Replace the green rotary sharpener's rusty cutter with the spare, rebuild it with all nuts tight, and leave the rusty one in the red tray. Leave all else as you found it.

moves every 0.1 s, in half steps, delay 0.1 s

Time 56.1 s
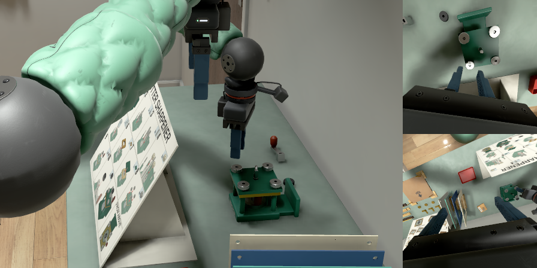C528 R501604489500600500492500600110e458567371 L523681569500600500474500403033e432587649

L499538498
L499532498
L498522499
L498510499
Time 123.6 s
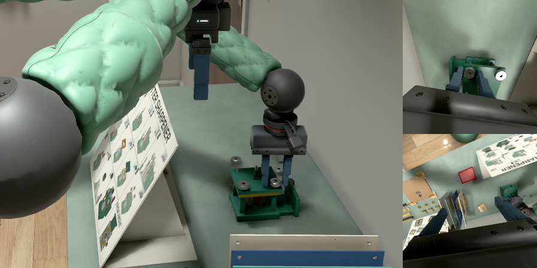C528 R501604489500600500492500600110e458568371 L543691555500600500400500497031e447596630

hold
hold
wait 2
L498496499500546500500
L498496499500590500500e512514481
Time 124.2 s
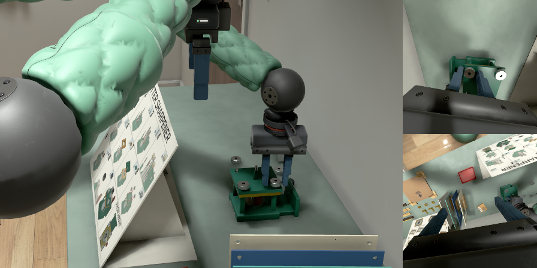C528 R501604489500600500492500600110e458567371 L543691555500600500400500499031e447596630

L498496499500612500500
L498496499500616500500e512512481
L498498501500616500500
L498496499500614500500e512512481
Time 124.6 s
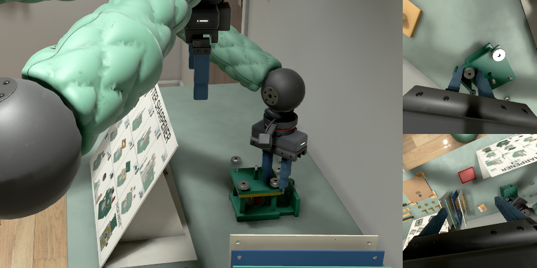C528 R501604489500600500492500600110e458568371 L543691555500600500423500563031e447597630

L498496499502614501500
L498496499502616501500e513512479
L498498501500614500500
L498496499500612500500e509514484
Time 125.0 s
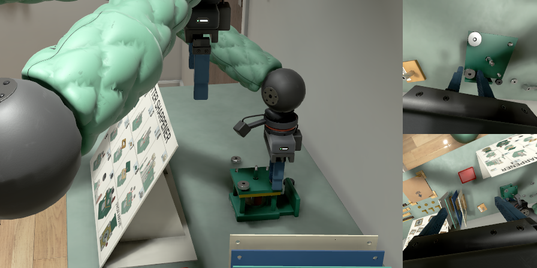C528 R501604489500600500492500600110e458568371 L543690555500600501494499600031e447597629

L496498499500616500500
L498496499500614500500e512510481
L498498501500614500500
L498496499502614501500e513510479
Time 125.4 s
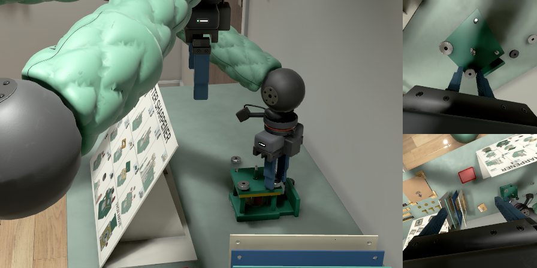C528 R501604489500600500492500600110e458568371 L544690555500600500575500566031e446597630

L496498501502614501500
L498496499500614500500e512512481
L498498501500616500500
L498496499500612500500e512512481
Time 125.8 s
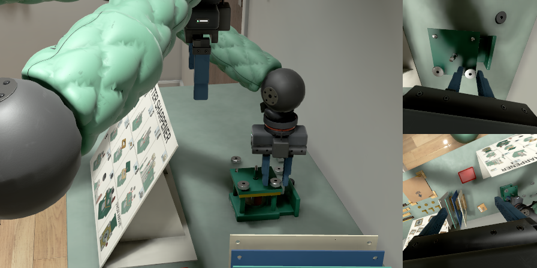C528 R501604489500600500492500600110e458568371 L543691555500600500600500491031e446598630

L498498501500616500500
L498496499500616500500e512512481
L496496499500612500500
L498496499500614500500e512510481
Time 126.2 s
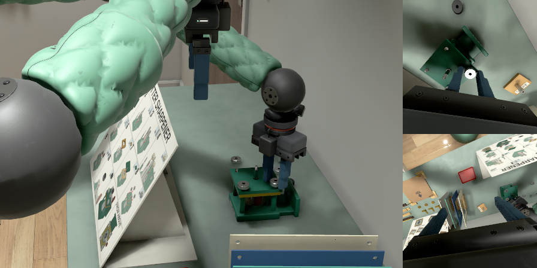C528 R501604489500600500492500600110e458568371 L543690555500600500562500422031e446598630

L498498501500616500500
L498496499500614500487e510512482
L496496499500578500500
L498496499500534500500
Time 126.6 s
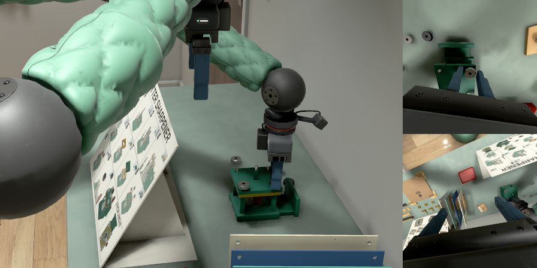C528 R501604489500600500492500600110e458568371 L543690555500600500487500401031e446598630

hold
L498498499500496500500
L498498499500462500500
L498498499500420500491e512510481
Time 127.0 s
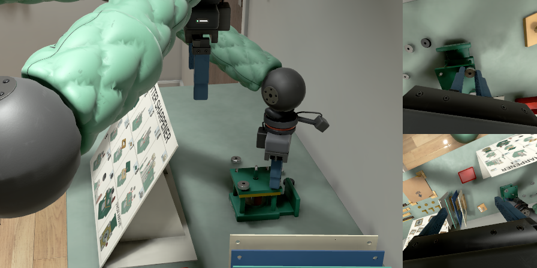C528 R501604489500600500492500600110e458567371 L543690555500600500483500401024e446598630

L498498499501394498500
L498498501501384498500e509510484
L498498501500384500500
L498498501500384500500e510510482
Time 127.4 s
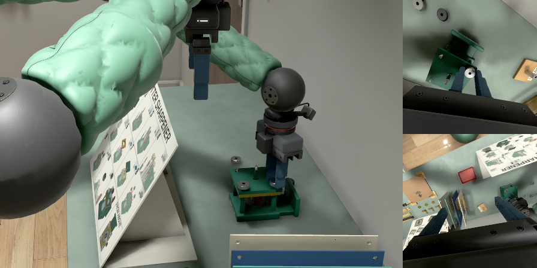C528 R501604489500600500492500600110e458568371 L543690555500600501554500416024e446598630

L498498501500384500500
L498498501500384500500e512510481
L498498501501386498500
L498498501501386498500e509510484
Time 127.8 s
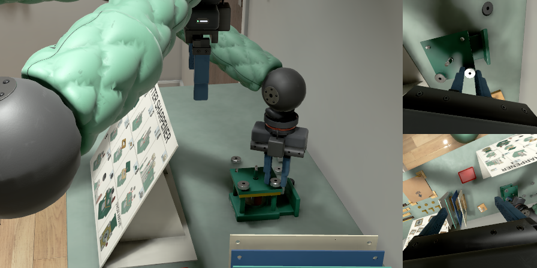C528 R501604489500600500492500600110e458567371 L544690555500600500596500472024e447598629

L498498501501384498500
L496498501500386500500e509512484
L496498501500386500500e509510484
L496498501501388498500
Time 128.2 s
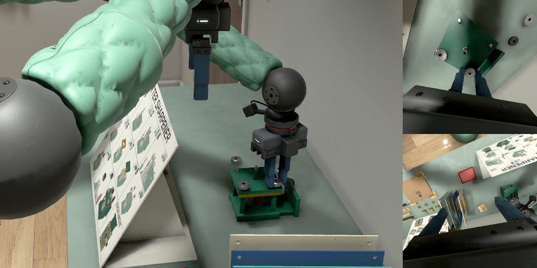C528 R501604489500600500492500600110e458567371 L544690555500600500580500560024e447598629

L496498501501386498500e509510484
L496498501500386500500
L496498501500386500500e510508482
L496498501500388500500
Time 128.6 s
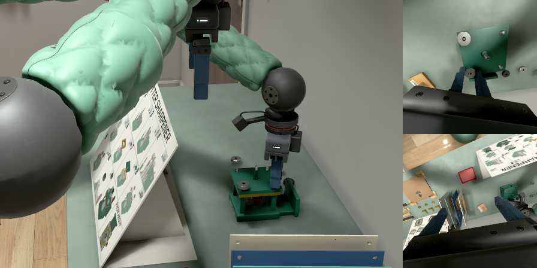C528 R501604489500600500492500600110e458567371 L544690555500600500512500599024e446597630

L496498501500384500500e512508481
L496498501500386500500
L496498501500386500500e512510481
L496498499500384500500
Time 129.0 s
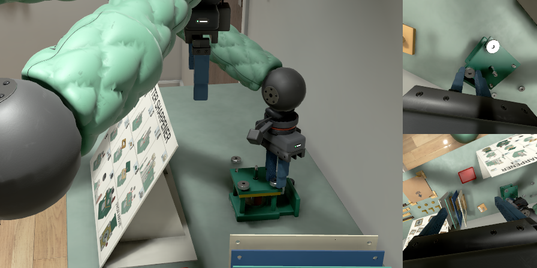C528 R501604489500600500492500600110e458568371 L544690555500600501444500583024e447597629

L496498499500384500500e510510482
L496498499501388498510
L496498499501412498508
L496498499500458500500
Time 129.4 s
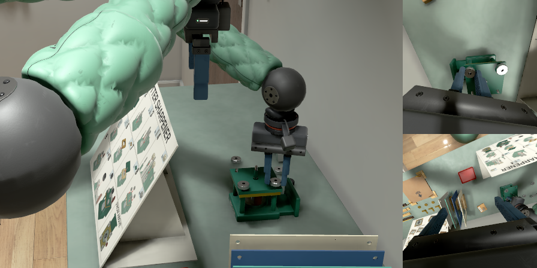C528 R501604489500600500492500600110e458567371 L544690555500600501401500516024e447596629

hold
L498496499
L498496499498528499500e509504484
L498496499500572500500
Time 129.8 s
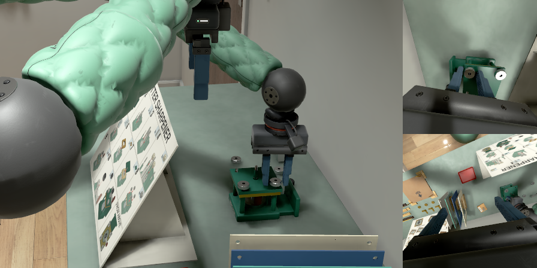C528 R501604489500600500492500600110e458567371 L543690555500600501400500497032e447597629

L498496499500604500500
L498496499500616500500e509518484
L498496501500614500500
L498496501500614500500e509510484
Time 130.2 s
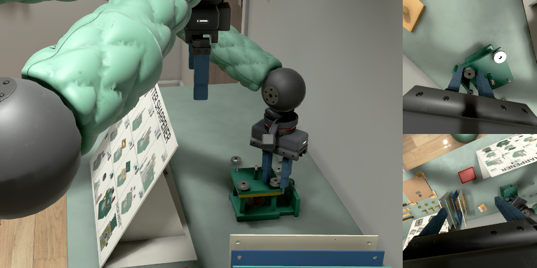C528 R501604489500600500492500600110e458568371 L543690555500600500418500557032e447597629

L498498499500614500500
L498496499500616500500e512510481
L496498499500614500500
L498496499500616500500e512510481
